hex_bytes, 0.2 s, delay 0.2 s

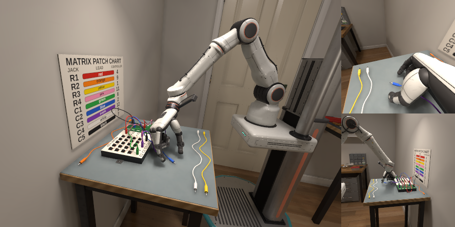R 38 377 551, 32 87 -38, -77 0 -64, 47, tips 22 19 176, 21 113 178, 9 62 106, -14 57 94, -30 56 85. Base. Camera 413, 3 34 94, 100 -9 0

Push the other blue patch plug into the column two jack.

800800800800800800A7C800800800800800800800800800800800800800800800800800800
